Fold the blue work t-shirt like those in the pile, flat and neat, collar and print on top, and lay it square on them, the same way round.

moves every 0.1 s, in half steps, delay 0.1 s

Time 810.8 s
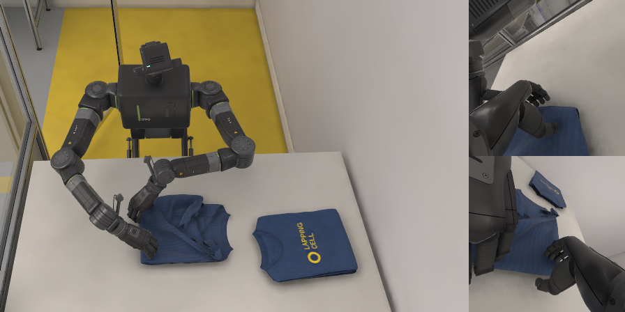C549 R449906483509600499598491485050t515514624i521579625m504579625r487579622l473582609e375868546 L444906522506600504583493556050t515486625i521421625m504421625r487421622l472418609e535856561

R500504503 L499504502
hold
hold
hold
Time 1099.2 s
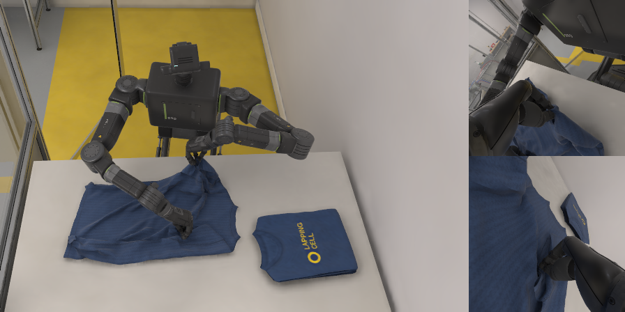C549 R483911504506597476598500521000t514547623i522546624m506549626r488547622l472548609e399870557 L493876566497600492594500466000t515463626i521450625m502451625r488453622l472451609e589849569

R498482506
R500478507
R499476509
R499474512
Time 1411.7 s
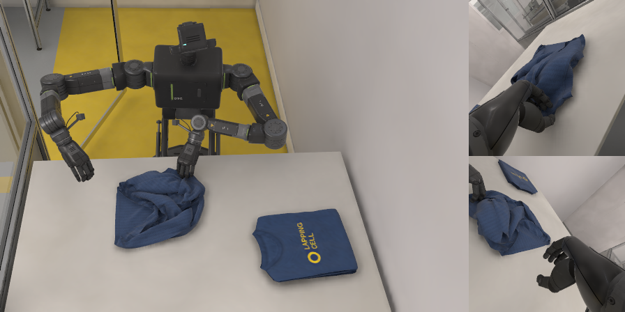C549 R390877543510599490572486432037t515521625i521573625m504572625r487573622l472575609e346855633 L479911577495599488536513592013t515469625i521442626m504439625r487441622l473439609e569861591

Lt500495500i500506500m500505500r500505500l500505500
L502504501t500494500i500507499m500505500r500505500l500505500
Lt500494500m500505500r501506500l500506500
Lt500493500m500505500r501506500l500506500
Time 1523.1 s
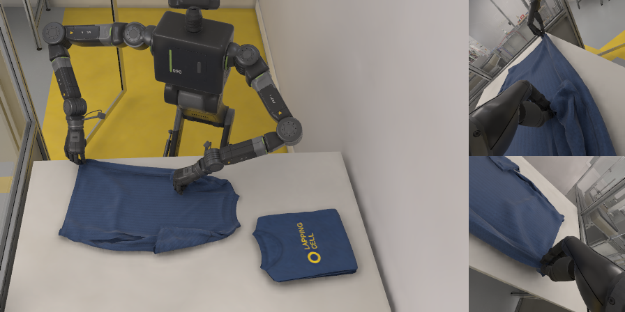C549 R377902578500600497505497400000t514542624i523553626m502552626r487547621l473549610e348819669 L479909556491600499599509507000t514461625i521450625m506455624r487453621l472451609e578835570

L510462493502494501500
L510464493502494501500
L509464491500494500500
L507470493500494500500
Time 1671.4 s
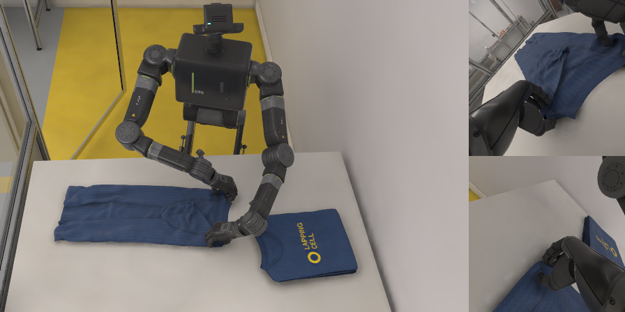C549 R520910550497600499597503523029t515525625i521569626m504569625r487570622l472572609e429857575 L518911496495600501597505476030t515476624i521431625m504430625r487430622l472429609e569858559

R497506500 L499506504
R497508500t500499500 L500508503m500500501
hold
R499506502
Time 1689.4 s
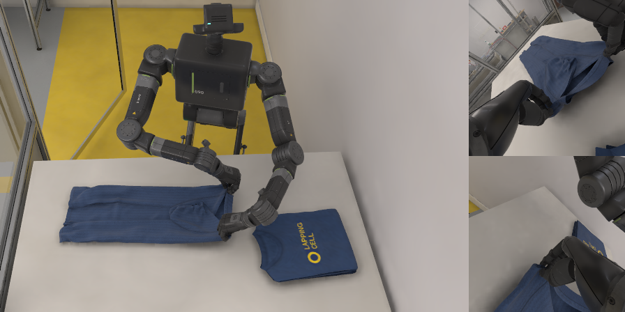C549 R526896550499600500598501518000t515535624i521550625m503548626r487547622l472549609e431852572 L527897497497600501598503481000t516455623i521442626m504445624r487449622l472446609e579857560

R539492504498502499500e534490490 L539492504500496500500
R539492504500502497500 L540490502
R539490504500504497500 L540490502500498500500
R539490504 L538490503500498500500
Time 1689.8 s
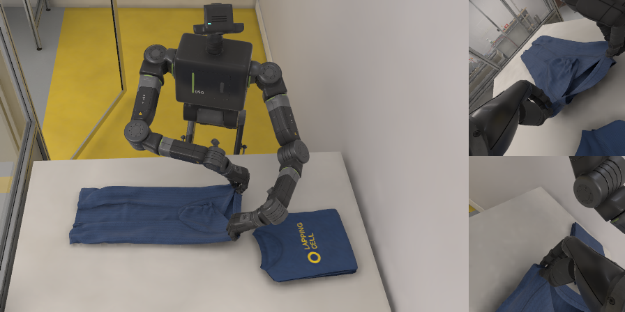C549 R535895551499600500599501516000t515535624i521550625m503548626r487547622l472549609e438850570 L536896497497600501599503483000t516455623i521442626m504445624r487449622l472446609e584857561

R540490502498502499500 L538490503500496500500
R540490502e537482493 L540490502500496500500
R541490505500502497500e534470490 L540490502500496500500
R539490504500504497500e536474491 L540492502
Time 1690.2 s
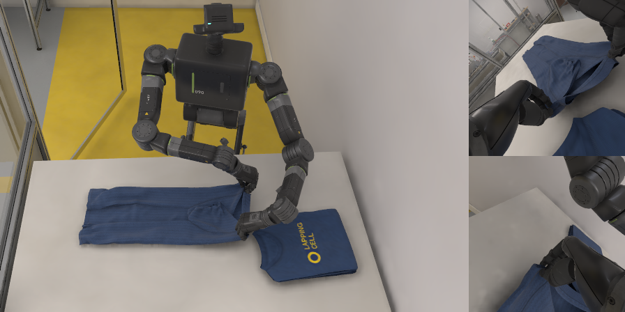C549 R543894551500600500599500515000t515535624i521550625m503548626r487547622l472549609e446849569 L544894497497600501599504486000t516455623i522442626m504445624r487449622l472446609e588856563

R538492503 L538492503500498500500
R535492503 L532492503500496500500
R528492503498502499500 L528492503
R520494502 L518494503
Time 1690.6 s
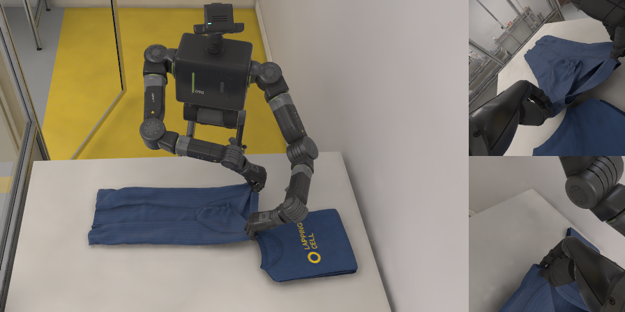C549 R551893551500600500599500513000t515535624i521550625m503548626r487547622l472549609e452845568 L551893498496600501599504488000t516455623i522442626m504445624r487449622l472446609e592855564

R513496502 L513494502
hold
hold
hold
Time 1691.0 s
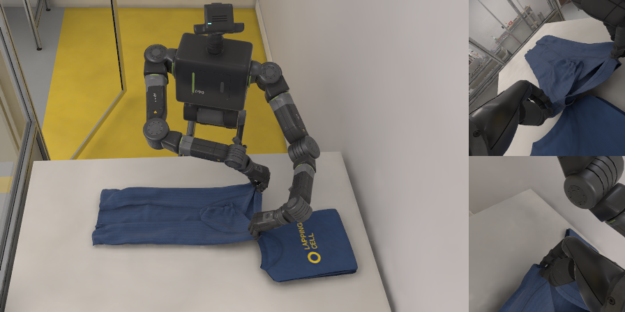C549 R553892551501600500599499513000t515535624i521550625m503548626r487547622l472549609e455845568 L554893497496600501599504488000t516455623i522442626m504445624r487449622l472446609e594855565

hold
hold
R499496504
hold
hold
R498498503
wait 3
R493496503 L493496503
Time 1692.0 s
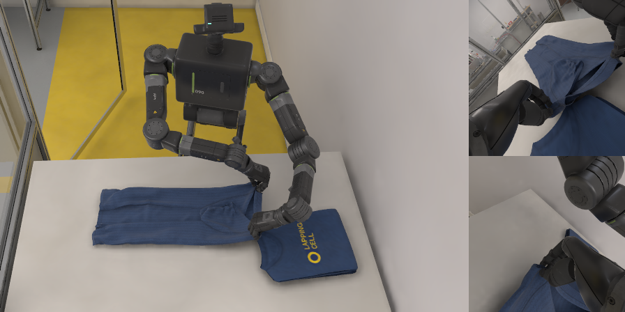C549 R553892551501600500599499513000t515535624i521550625m503548626r487547622l472549609e455845568 L554893497496600501599504488000t516455623i522442626m504445624r487449622l472446609e594855565

R486494502500502500500 L488494503500498500500
R479492502 L479492502
R472490502501504498500 L473490503498498499500
R464488501 L464486501500498497500
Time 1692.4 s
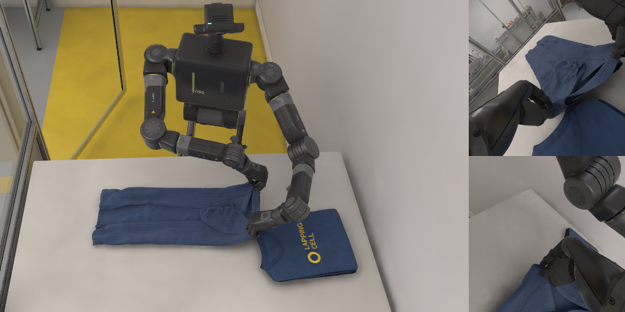C549 R551892551501600500599499512000t515535624i521550625m503548626r487547622l472549609e453845568 L551892498496600501599504489000t516455623i522442626m504445624r487449622l472446609e593855565

R458488499501504498500 L460486501500496497500
R453488500501504498500 L453484500500496497500e489494492
R449488502501506498500 L449486502
R446488503e446492503 L446486503500496497500
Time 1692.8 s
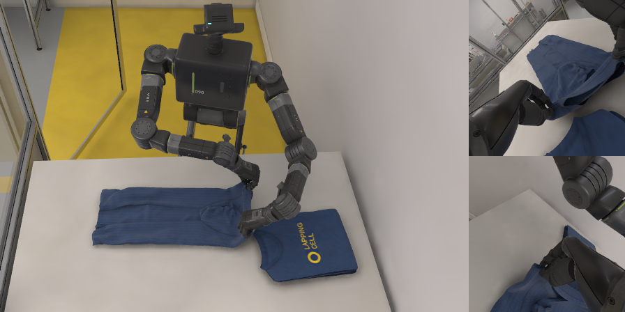C549 R543890551502600500600498509000t515535624i521550625m503548626r487547622l472549609e445845568 L543890497498600500600502491000t516455623i522442626m504445624r487449622l472446609e591855563

R446490503501506498500 L446490503500496497500
R444494502 L446492503498496496500
R444496502501506498500 L446496503500496497500
R444496502 L447496501500496497500
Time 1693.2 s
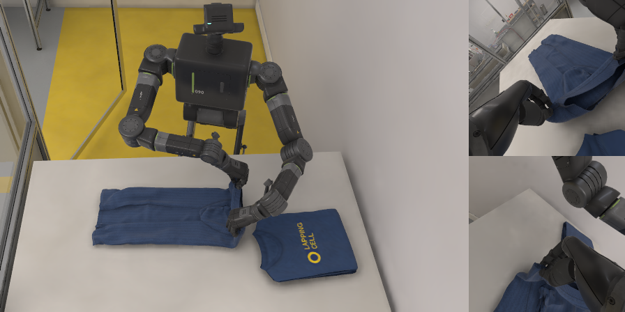C549 R532888551503600501600497505000t515535624i521550625m503548626r487547622l472549609e433844569 L533888497500600500600500494000t516455623i522442626m504445624r487449622l472446609e586855562

R447498501500504497500 L446496500500496497500
R446498503500504497500 L446496500498496496500
R444498502500506497500 L444496502500496497500
R444498502 L445498505500496497500
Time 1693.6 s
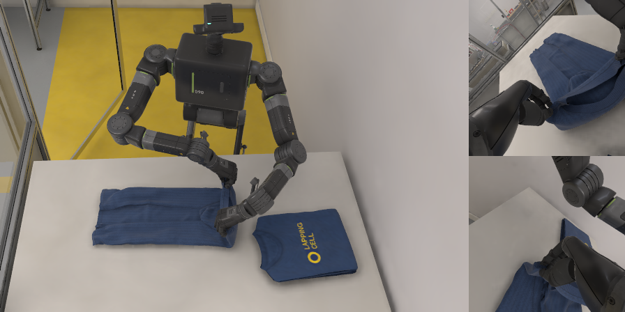C549 R521888551505600500600495502000t515535624i521550625m503548626r487547622l472549609e423845572 L522888497503600500600497496000t516455623i522442626m504445624r487449622l472446609e581855560

R444500502501504498500 L446498503500494497500
R444500502501506498500e449496522 L446498503
R444498502 L447498501500496497500
R447498501500504500500 L447498501500496497500i498519492
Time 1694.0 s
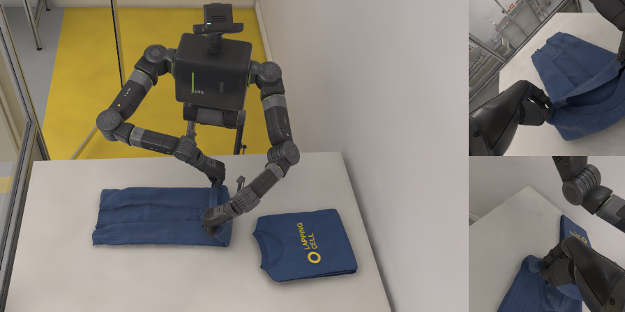C549 R510888551506600500600494498000t515535624i521550625m503548626r487547622l472549609e412846577 L511888497504600500600496499000t516455623i522442626m504445624r487449622l472446609e574855558

R447498501500504497500 L444498502498494496500
R446500503500506497500 L444498502
R444500502501506498500 L446500503500496497500m501507497
R444500502501504498500 L447500501500496497500
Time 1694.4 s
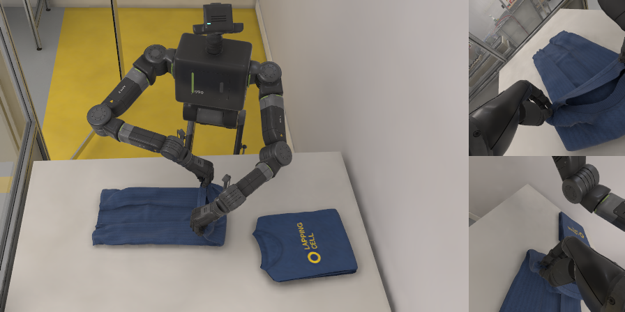C549 R500888551508600500600492495000t515535624i521550625m503548626r487547622l472549609e403846582 L501888497506600500600494503000t515455623i519441626m504445624r487449622l472446609e566854556

R447500501500504497500 L447500501500496497500i501520492
R450500501498504499500 L450500501500496497500
R456502503500504500500 L454500502500496497500l500501500
R462502502500504500500 L462498502500496497500m500508496
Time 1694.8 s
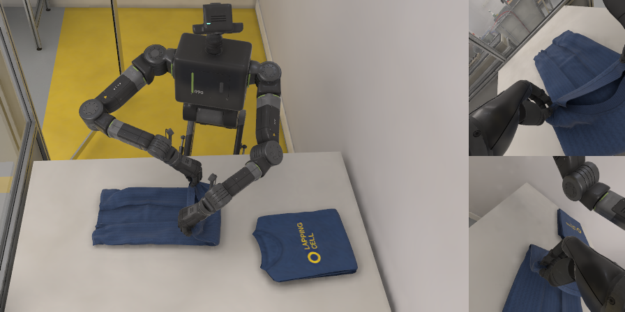C549 R489889551509600499599491492000t515535624i521550625m503548626r487547622l472549609e395846589 L490889497509600501599491505000t516453623i524443626m504445624r487449622l472447609e558852555

R469500502 L470498501
R479498502500502500500 L479500502498498499500
R486500502 L486500502
R493500503 L493498503
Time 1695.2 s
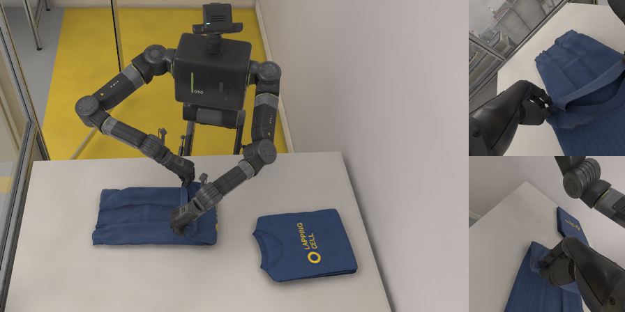C549 R483889551510600499599490490000t515535624i521550625m503548626r487547622l472549609e390846593 L484889497510599500599490507000t515452622i525443625m504446624r487449622l473447609e552850555

R499498502
hold
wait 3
R504498501 L506498502
hold
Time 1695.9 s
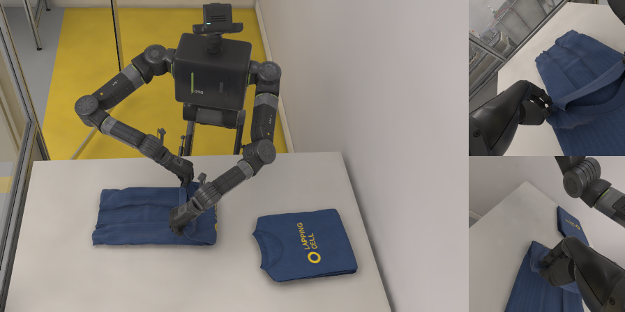C549 R482889551510600499599490490000t515535624i521550625m503548626r487547622l472549609e390846594 L484889497510599500599490507000t515452622i525443625m504446624r487449622l473447609e551850555

R504498501
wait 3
R503498502 L503498502
R506498502e500494497 L508498503 B500499499
R510498503 L513498502500498500500 B501498498
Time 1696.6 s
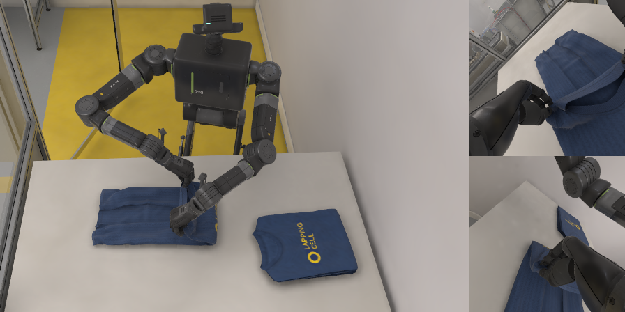C549 R483889551510600499599490490000t515535624i521550625m503548626r487547622l472549609e390846594 L484889497510599500599490507000t515452622i525443625m504446624r487449622l473447609e551850555

R515498503 L518498503 B502496496
R519498501500498497500 L523498502500498500500 B502495495
R522498501 L528498503500498500500 B502494494
R528498503500496500500 L535496503500496500500 B503492493
